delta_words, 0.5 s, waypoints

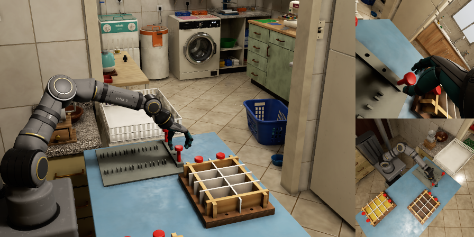R -6 664 1298, -1 100 0, 96 1 30, 45, tips 12 11 104, 20 68 105, 6 68 105. Base. Camera 752, -1 39 92, 100 2 0

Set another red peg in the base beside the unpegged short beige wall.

R close 18t500509500i500490500m500490500 B500500500
